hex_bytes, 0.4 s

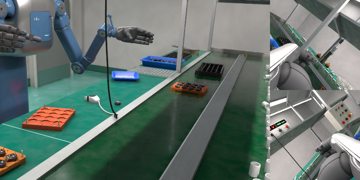R -402 145 1140, 99 13 -6, -3 -21 -98, 136, tips 21 -15 175, 30 148 177, 6 149 178, -18 150 173, -40 147 146. L 50 201 1857, 58 19 -79, -81 8 -58, 136, tips 21 15 175, 30 -148 177, 6 -149 178, -18 -150 173, -40 -147 146. Camera 1196, 1 28 96, 100 -5 0

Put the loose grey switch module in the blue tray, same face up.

8008008008008008001448008008007C58008008065C276C8066267D380D726846800800800800800800000800800800800800800800800800800800800800800800
